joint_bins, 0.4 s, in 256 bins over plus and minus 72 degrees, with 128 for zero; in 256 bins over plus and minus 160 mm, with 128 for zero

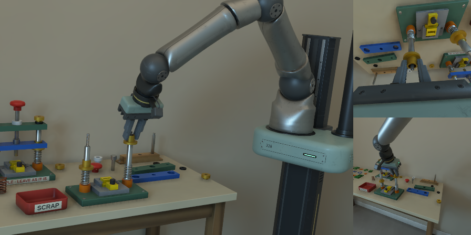R joints -4 47 -29 88 -7 51 98, 569 -248 971, -16 -41 -90, 93 -36 0, 22. Torso joints 579. Base. Camera 1640 654 1304, -80 -56 -19, -59 80 9

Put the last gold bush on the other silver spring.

128 129 128 128 128 127 128 27 128 128 128 128
